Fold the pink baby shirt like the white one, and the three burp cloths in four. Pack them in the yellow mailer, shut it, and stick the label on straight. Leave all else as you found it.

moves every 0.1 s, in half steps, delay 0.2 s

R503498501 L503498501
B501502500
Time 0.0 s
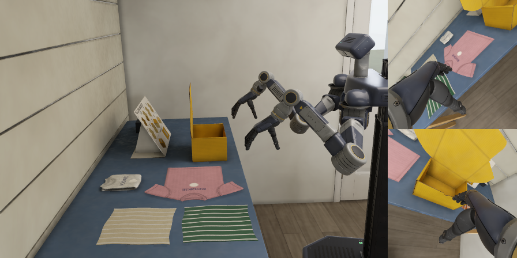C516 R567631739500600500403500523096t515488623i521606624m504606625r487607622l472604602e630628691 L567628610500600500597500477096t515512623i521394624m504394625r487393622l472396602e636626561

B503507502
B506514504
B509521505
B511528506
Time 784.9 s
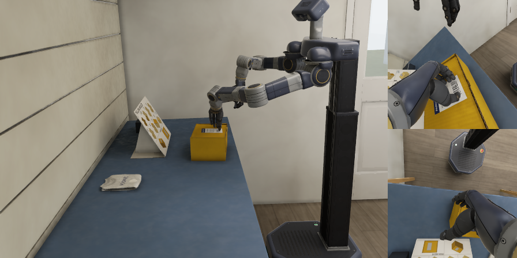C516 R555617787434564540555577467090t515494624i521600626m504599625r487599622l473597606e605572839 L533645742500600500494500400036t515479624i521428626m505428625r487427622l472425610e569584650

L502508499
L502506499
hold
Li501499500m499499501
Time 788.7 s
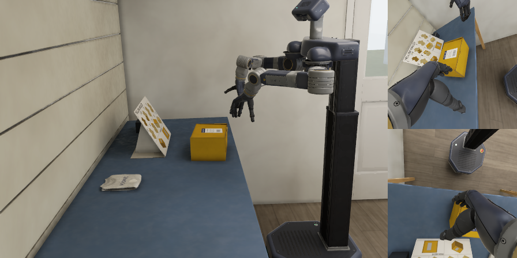C516 R554617787434564540555577467090t515494624i521600626m504599625r487599622l473597606e605572839 L559616680500600500548500412096t515510624i521396625m503395625r487396621l472397603e620562597

hold
hold
hold
hold
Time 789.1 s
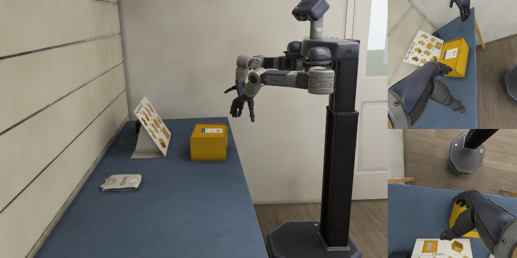C516 R554617787434564540555577467090t515494624i521600626m504599625r487599622l473597606e605572839 L559616680500600500548500412096t515510624i521396625m503395625r487396621l472397603e620562597

hold
hold
hold
hold
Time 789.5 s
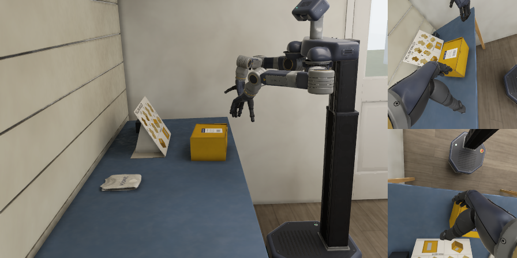C516 R554617787434564540555577467090t515494624i521600626m504599625r487599622l473597606e605572839 L559616680500600500548500412096t515510624i521396625m503395625r487396621l472397603e620562597

done
